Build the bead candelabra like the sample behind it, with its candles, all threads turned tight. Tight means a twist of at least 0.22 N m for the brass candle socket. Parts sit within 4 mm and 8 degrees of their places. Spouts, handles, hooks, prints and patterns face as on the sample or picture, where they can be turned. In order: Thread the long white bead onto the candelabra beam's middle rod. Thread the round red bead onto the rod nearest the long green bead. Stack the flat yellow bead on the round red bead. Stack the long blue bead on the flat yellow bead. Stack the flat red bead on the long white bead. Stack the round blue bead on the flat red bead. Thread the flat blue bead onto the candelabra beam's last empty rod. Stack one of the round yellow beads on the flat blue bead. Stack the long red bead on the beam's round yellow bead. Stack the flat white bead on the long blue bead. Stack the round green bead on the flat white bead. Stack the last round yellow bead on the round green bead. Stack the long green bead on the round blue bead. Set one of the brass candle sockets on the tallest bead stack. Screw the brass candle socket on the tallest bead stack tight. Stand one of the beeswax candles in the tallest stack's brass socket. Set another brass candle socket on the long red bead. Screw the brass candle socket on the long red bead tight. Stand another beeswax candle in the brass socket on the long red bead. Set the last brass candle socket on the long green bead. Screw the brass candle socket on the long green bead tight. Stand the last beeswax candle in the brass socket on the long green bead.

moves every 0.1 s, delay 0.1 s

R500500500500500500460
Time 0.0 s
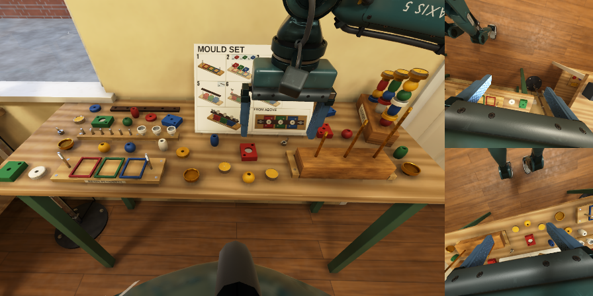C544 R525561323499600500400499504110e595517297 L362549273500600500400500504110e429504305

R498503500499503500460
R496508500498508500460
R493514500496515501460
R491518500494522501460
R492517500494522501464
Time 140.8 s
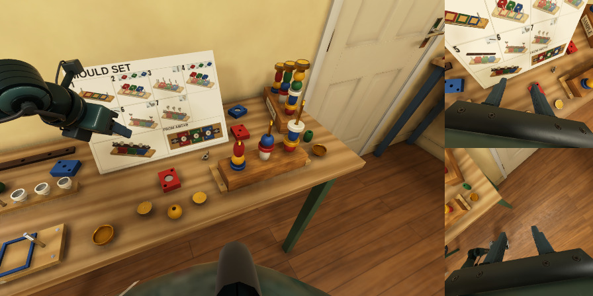C544 R635551323501597526600500496052e635532241 L434582345514583554597500475051e373547267

L443512492500498500500
L443511493500498500500
L443511493500498500500
L443511493500498500500
L442512492500497501500
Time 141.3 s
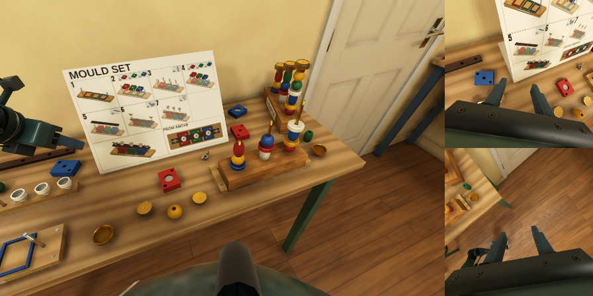C544 R635551323501597526600500496052e635532241 L404588341513583555598500478051e367537244

L442512493500497501500e499490477
L442511493500497500500
L443511494500497500500
L443513493500497500500
L443514493500497501500
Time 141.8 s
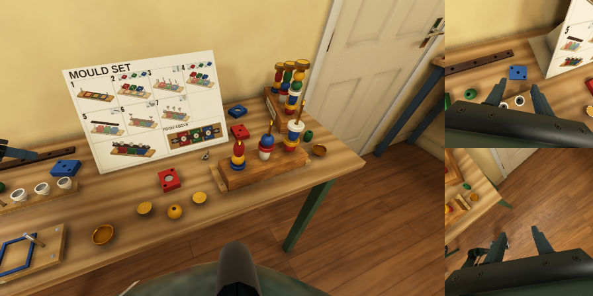C544 R635551323501597526600500496052e635532241 L375594337510583555599500483051e367532234

L443517493500496501500
L446520494500496500500
L453526495500497500500
L462529496500498501500
L478526498
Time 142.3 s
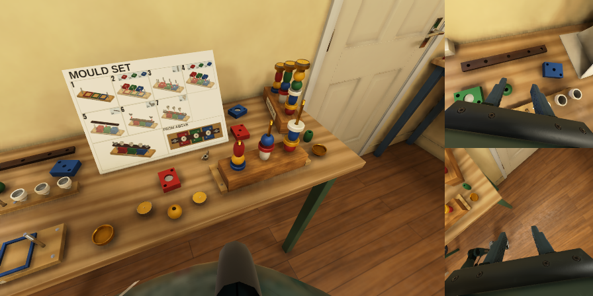C544 R635551323501597526600500496052e635532241 L347605333507583556599499489051e367533235

L490519499
L497510499
L499503500
hold
hold
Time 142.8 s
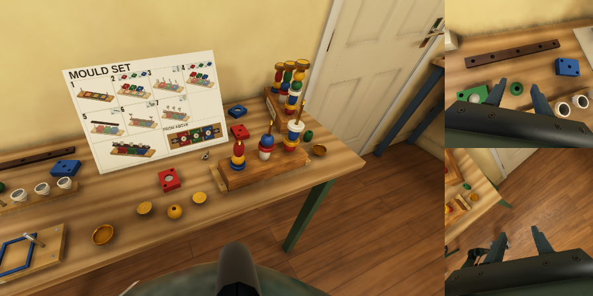C544 R635551323501597526600500496052e635532241 L343611333506583556599500490051e367536239

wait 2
L500502500
L500505499
L500509499
L500513499
L500516499
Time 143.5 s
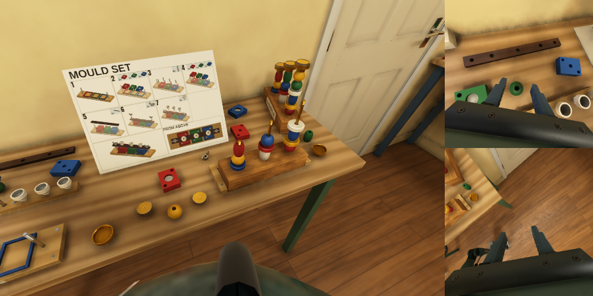C544 R635551323501597526600500496052e635532241 L343613333506583556599500490051e367536239

L499517499
L499514500
L500511500
L500507500500499500500
L500505500
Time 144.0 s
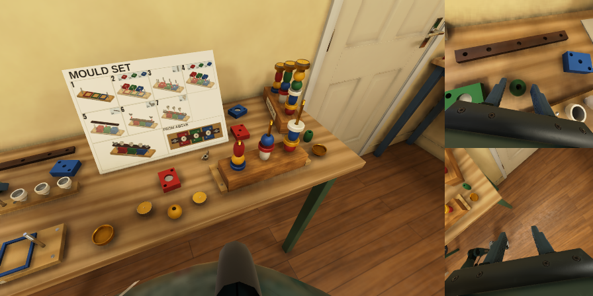C544 R635551323501597526600500496052e635532241 L343620332506583556599500489051e367538242

L500503500
hold
hold
L500500500500500500478
hold
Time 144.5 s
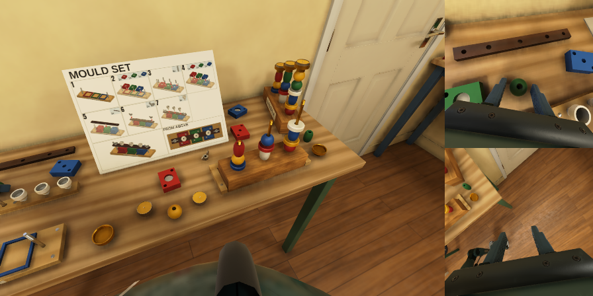C544 R635551323501597526600500496052e635532241 L343622332505583556600500490050e367539242

hold
hold
hold
hold
L501491500
L503481500500501500500
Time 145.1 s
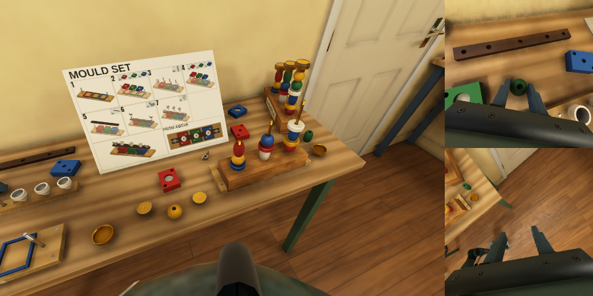C544 R635551323501597526600500496052e635532241 L343622332505583556600500490035e367539242

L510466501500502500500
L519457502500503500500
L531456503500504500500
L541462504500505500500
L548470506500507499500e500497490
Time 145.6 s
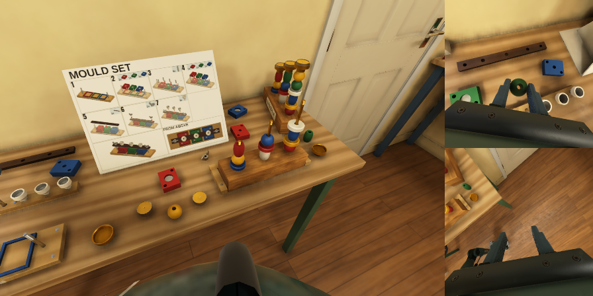C544 R635551323501597526600500496052e635532242 L353603334508583555599500486035e367533235

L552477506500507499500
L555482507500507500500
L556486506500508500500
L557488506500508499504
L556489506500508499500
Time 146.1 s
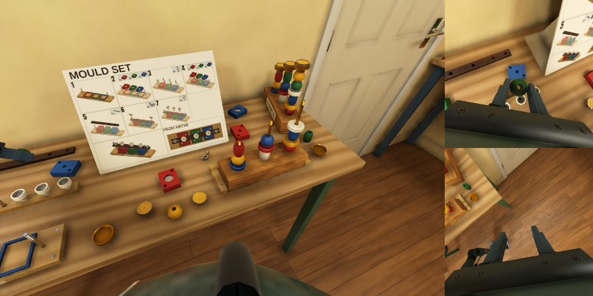C544 R635551323501597526600500496052e635532241 L380593337515583554596500473036e367532233

L557489506500507500500
L557488506500507500500
L557487506500507499500
L556488506500507499500
L556488506500507500500
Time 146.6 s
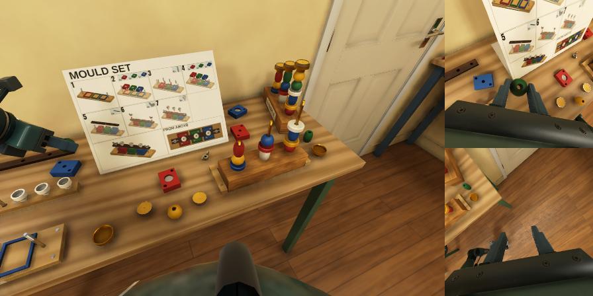C544 R635551323501597526600500496052e635532241 L410587340522583552592500461035e367536242

L557488506500507500500
L557488506500506500500
L556488506500506499500
L556488506500507499500
L556487506500507500500e521510546
